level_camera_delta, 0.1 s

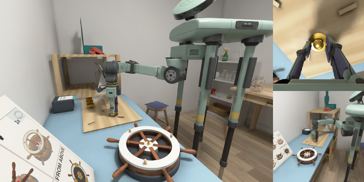R -134 311 665, 0 100 0, 1 0 100, 38. Base. Camera 1144, 0 28 96, 100 0 0

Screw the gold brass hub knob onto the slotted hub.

R500500500500500500480 B500500500
